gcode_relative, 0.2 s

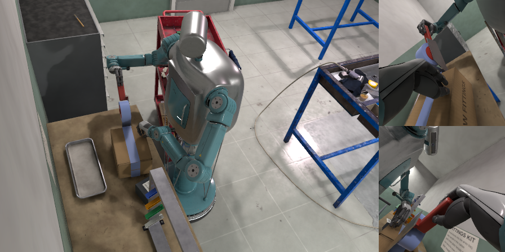R 316 -302 281, 17 89 -42, 12 40 91, 17, tips 16 28 125, 21 60 125, 4 61 125. L 295 -37 144, 7 -27 -96, -28 92 -28, 5, tips 14 -36 125, 22 -56 125, 4 -56 125. Base. Camera 775 1049 1526, -39 -55 -73, -87 47 11

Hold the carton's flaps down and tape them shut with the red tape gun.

T1 G91 G1 X-0.5 Y-0.8 Z-8.3 A0.0 B0.0 C0.0 S2.0
T2 G91 G1 X0.0 Y0.0 Z0.0 A0.0 B0.0 C0.0 S7.9
T2 M100 (thumb) 0.2 -1.1 -1.0
